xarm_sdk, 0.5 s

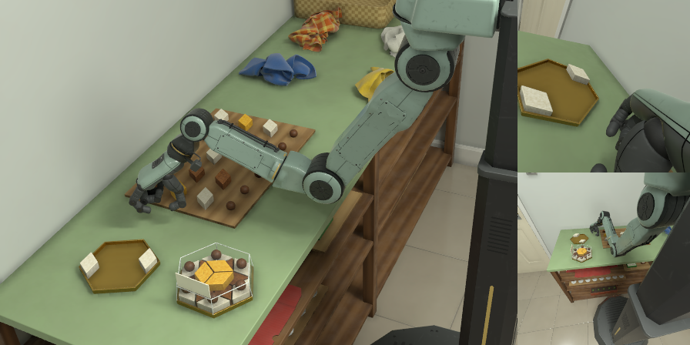R 713 150 838, -2 5 -100, 86 51 1, 27, tips 22 24 129, 22 88 130, 8 52 89, -13 48 79. Base. Camera -228 1336 1996, 39 -72 -58, -90 -42 -8
arm.set_servo_cartesian([712.9, 150.0, 838.0, 179.4, -3.2, 120.8])
arm.set_gripper_position(201)
arm.move_thumb(22.2, 24.0, 129.0)
arm.move_index(22.3, 88.4, 130.0)
arm.move_middle(7.9, 52.3, 89.3)
arm.move_ring(-13.4, 48.3, 79.3)
base.move(0.0, 0.0, 0.0)

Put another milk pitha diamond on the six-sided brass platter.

arm.set_servo_cartesian([666.5, 45.1, 838.2, 179.9, -0.7, 140.2])
arm.move_thumb(22.6, 23.7, 128.3)
arm.move_index(22.3, 88.3, 129.9)
arm.move_middle(8.0, 52.7, 88.9)
arm.move_ring(-13.7, 48.4, 79.1)
